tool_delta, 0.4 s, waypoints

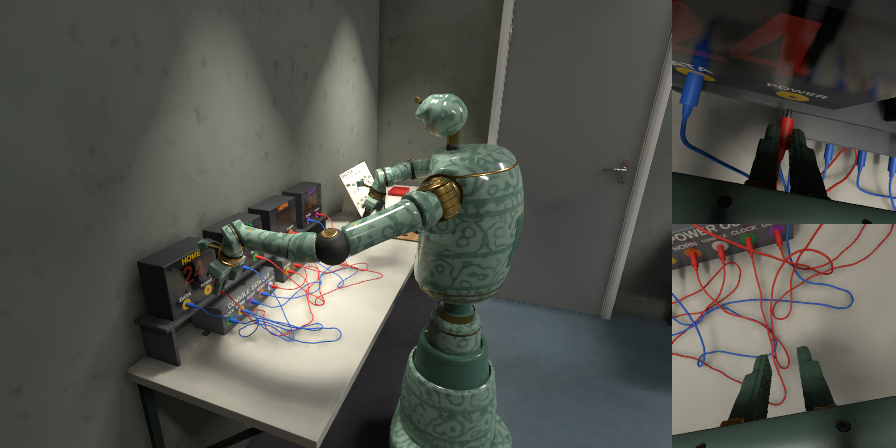R 105 541 1512, -37 91 16, 39 -1 92, 26. L -365 582 1034, -40 90 18, 40 -1 92, 11. Base. Camera 753, -1 34 94, 100 2 0

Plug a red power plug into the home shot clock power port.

R499500500500500500500 L500500503500500500489 B500500500
